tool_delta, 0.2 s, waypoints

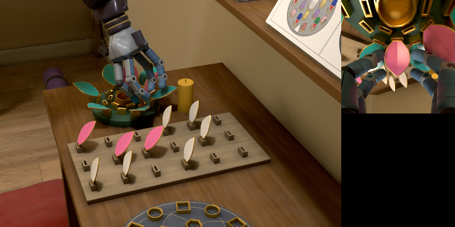R -52 602 1082, 41 86 -31, 58 1 82, 41, tips 19 -28 147, 18 29 146, -18 29 147, -18 -29 147. Base. Camera 678, 0 52 85, 100 0 0

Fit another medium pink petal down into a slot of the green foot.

R501500498500500500501t500500500i500500500m500500500r500500500 B500500500
